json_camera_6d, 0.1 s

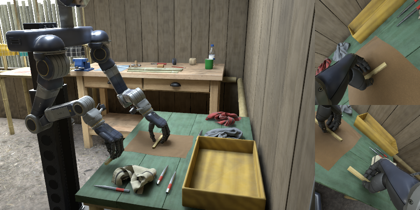R -177 203 1126, 2 95 31, 96 7 -28, 7, tips 15 33 124, 21 56 126, 4 56 125, -12 54 122, -27 53 109. L 4 170 1316, 2 95 31, -93 -9 34, 27, tips 15 -26 124, 21 -68 125, 4 -68 125, -12 -68 122, -27 -70 109. Base. Camera 580, -2 -95 -30
{"right": {"position": [-0.177, 0.203, 1.126], "rotation": [0.293, -0.302, 0.907, 0.956, 0.072, -0.285], "gripper": 0.007, "thumb": [0.015, 0.033, 0.124], "index": [0.021, 0.056, 0.126], "middle": [0.004, 0.056, 0.125], "ring": [-0.012, 0.054, 0.122], "little": [-0.027, 0.053, 0.109]}, "left": {"position": [0.004, 0.170, 1.316], "rotation": [-0.355, 0.298, -0.886, -0.935, -0.090, 0.344], "gripper": 0.027, "thumb": [0.015, -0.026, 0.124], "index": [0.021, -0.068, 0.125], "middle": [0.004, -0.068, 0.125], "ring": [-0.012, -0.068, 0.122], "little": [-0.027, -0.070, 0.109]}, "base": [0.000, 0.000, 0.000]}

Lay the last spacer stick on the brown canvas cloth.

{"right": {"position": [-0.175, 0.202, 1.127], "rotation": [0.293, -0.302, 0.907, 0.956, 0.072, -0.285], "gripper": 0.000, "thumb": [0.015, 0.048, 0.119], "index": [0.021, 0.047, 0.123], "middle": [0.004, 0.052, 0.123], "ring": [-0.012, 0.051, 0.121], "little": [-0.027, 0.053, 0.109]}, "left": {"position": [0.004, 0.167, 1.315], "rotation": [-0.355, 0.299, -0.886, -0.935, -0.090, 0.344], "gripper": 0.027, "thumb": [0.015, -0.026, 0.124], "index": [0.021, -0.068, 0.125], "middle": [0.005, -0.067, 0.125], "ring": [-0.012, -0.068, 0.122], "little": [-0.027, -0.070, 0.109]}, "base": [0.000, 0.000, 0.000]}
